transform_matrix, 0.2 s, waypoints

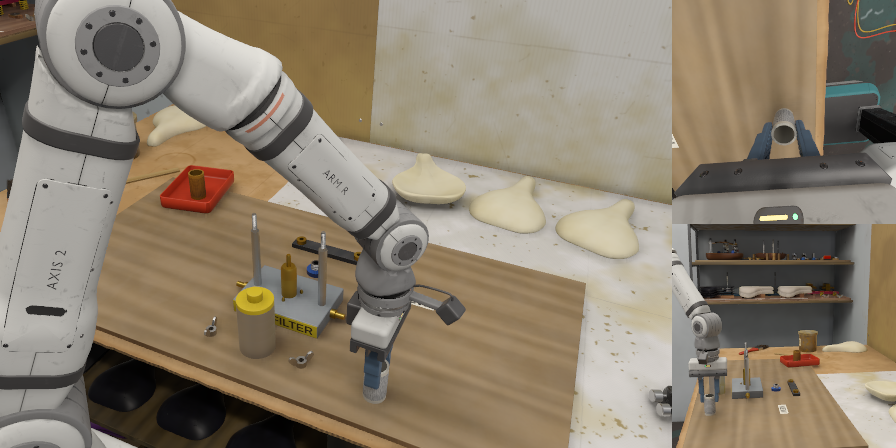R 370 -277 64, 0 0 -100, -100 1 0, 32. Base. Camera -181 -424 657, 79 31 -54, 38 -92 3
matrix: -0.015 -1.000 0.001 0.370 -1.000 0.015 0.000 -0.277 0.000 -0.001 -1.000 0.064; gripper: 0.032
base: 0.000 0.000 0.000

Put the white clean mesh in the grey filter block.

matrix: -0.015 -1.000 0.003 0.371 -1.000 0.015 0.000 -0.276 0.000 -0.003 -1.000 0.091; gripper: 0.023
